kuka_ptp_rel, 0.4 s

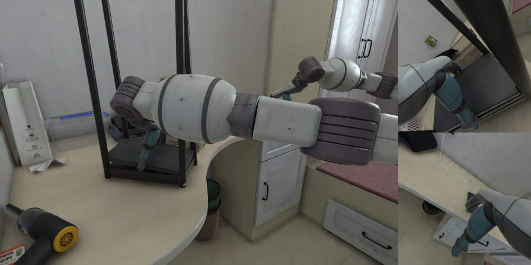R joints 142 14 -81 90 -118 91 -107, 855 140 856, 0 0 -100, 100 0 0, 119, tips 21 -14 152, 30 130 154, 6 130 155. L joints -17 118 50 34 149 -75 -88, 836 806 845, 22 8 -97, -67 73 -9, 119, tips 22 23 146, 30 -138 148, 6 -138 149. Torso joints 124. Camera 175 1062 1168, 78 -52 -34, -56 -83 -1

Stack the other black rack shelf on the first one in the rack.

R: PTP_REL {A1 -0.67, A2 0.05, A3 -0.56, A4 -0.09, A5 -0.28, A6 -0.63, A7 0.14}
L: PTP_REL {A1 -5.32, A2 0.77, A3 5.41, A4 -3.11, A5 -1.58, A6 -1.94, A7 -0.31}
L: SET_thumb({thumb_x -0.3, thumb_y -2.2, thumb_z 1.0})
L: SET_index({index_x 0.5, index_y 1.1, index_z 0.8})
L: SET_middle({middle_x -0.1, middle_y 1.4, middle_z 0.3})
SET_torso({t1 6.8})
